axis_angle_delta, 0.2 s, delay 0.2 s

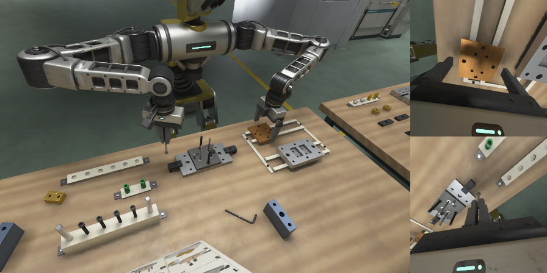R 339 -216 131, 0 0 -100, -52 -86 0, 5. L 338 206 49, 0 0 -100, 100 -3 0, 110. Base. Camera 813 -338 627, -62 35 -70, 42 90 8

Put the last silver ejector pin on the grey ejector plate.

right position: 1.6 9.3 -0.6; rotation: 0.93 -0.03 0.36 0.4; gripper: 0.0
left position: 0.0 0.0 0.0; rotation: -0.93 0.38 0.02 0.1
base: 0.0 0.0 0.0
